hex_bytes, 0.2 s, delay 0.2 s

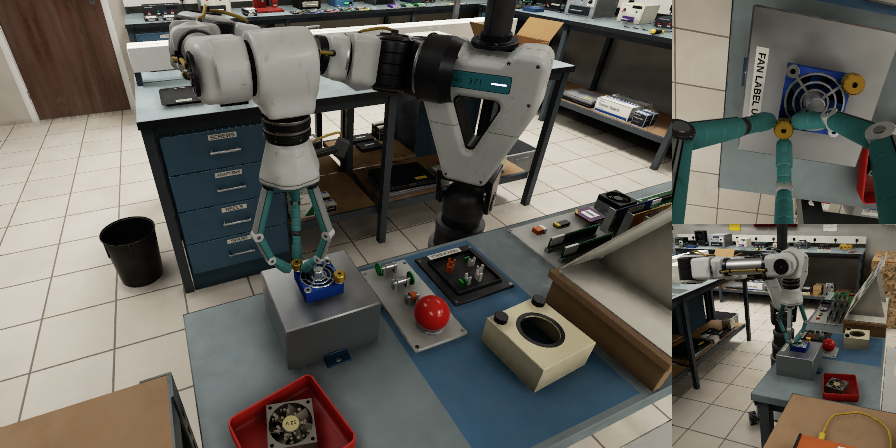R -61 407 495, 0 100 0, 4 0 -100, 17, tips 0 -15 200, 12 7 200, -13 8 199. Camera 531, 0 56 83, 100 0 0

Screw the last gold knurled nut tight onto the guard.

8017FC801807814CE8FFF80082A7E177E7BD7D48447DC7E0
